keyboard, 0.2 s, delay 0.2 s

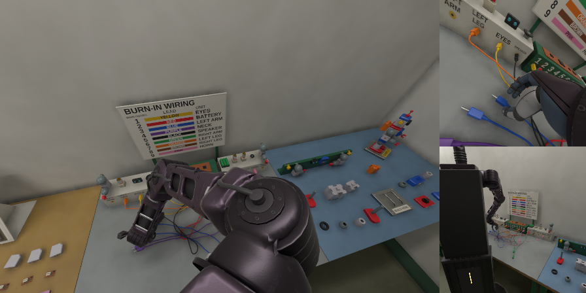R -291 761 259, -10 99 0, 1 0 100, 26, tips 12 20 104, 20 59 105, 5 58 105, -9 34 56, -18 33 50. Base. Head -60 46. Camera 795, 0 72 69, 100 0 0

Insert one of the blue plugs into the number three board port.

> f1 w1
